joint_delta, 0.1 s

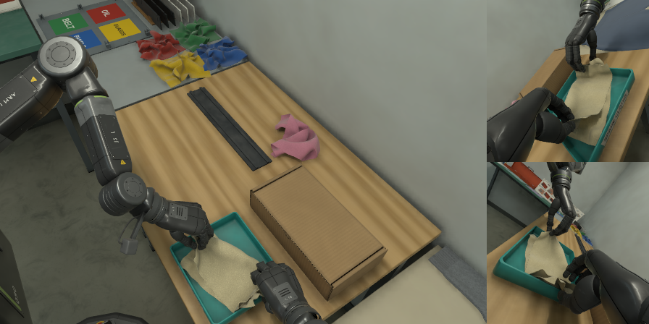R joints 47 51 -35 86 116 -73 -67, 490 -220 48, 6 40 -91, 13 90 41, 25, tips 15 27 124, 21 67 125, 4 68 125, -13 66 122, -27 68 109. L joints 113 16 -115 120 48 -57 93, 418 -56 68, 9 -5 -99, -86 51 -10, 0, tips 16 -42 123, 20 -57 126, 5 -55 125, -12 -50 122, -27 -51 109. Torso joints 258. Base. Camera 282 -465 841, 36 55 -76, 84 -54 0

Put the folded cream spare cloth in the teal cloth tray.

R498502501503501500501491t500506498i501497499m500498499r500497500l500497500 Lt503473486i500519492m500508496r500500500l500499500 B500500500
